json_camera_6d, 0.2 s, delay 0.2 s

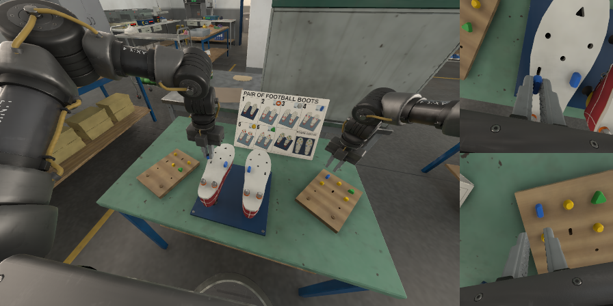R 430 57 644, -1 71 71, 66 53 -53, 21. L -77 6 558, 0 71 71, 96 19 -19, 11. Base. Camera 593, 0 -71 -71
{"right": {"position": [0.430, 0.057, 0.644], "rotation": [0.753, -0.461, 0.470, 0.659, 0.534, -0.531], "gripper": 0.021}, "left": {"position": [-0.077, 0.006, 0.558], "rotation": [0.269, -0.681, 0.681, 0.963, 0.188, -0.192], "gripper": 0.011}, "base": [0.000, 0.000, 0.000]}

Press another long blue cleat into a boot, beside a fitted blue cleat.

{"right": {"position": [0.445, 0.081, 0.671], "rotation": [0.759, -0.459, 0.462, 0.651, 0.537, -0.536], "gripper": 0.021}, "left": {"position": [-0.075, 0.008, 0.558], "rotation": [0.269, -0.682, 0.681, 0.963, 0.186, -0.194], "gripper": 0.000}, "base": [0.000, 0.000, 0.000]}
